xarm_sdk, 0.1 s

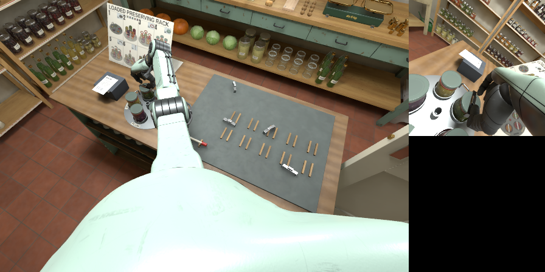R 852 65 91, 2 2 -100, 71 71 3, 16, tips 23 32 129, 23 80 130, 8 53 89, -13 48 79. Head -17 60. Camera 94 -19 796, 48 -14 -87, -29 -96 0
arm.set_servo_cartesian([852.3, 64.6, 90.8, 178.4, -0.1, 135.0])
arm.set_gripper_position(115)
arm.move_thumb(22.5, 31.8, 128.7)
arm.move_index(23.0, 80.4, 130.2)
arm.move_middle(8.0, 52.6, 88.7)
arm.move_ring(-13.5, 48.4, 79.1)
head.move(-16.6, 60.2)

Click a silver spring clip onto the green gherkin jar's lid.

arm.set_gripper_position(120)
arm.move_thumb(22.5, 31.3, 128.8)
arm.move_index(22.9, 80.3, 130.1)
arm.move_middle(8.0, 52.6, 89.6)
arm.move_ring(-13.5, 48.4, 79.9)
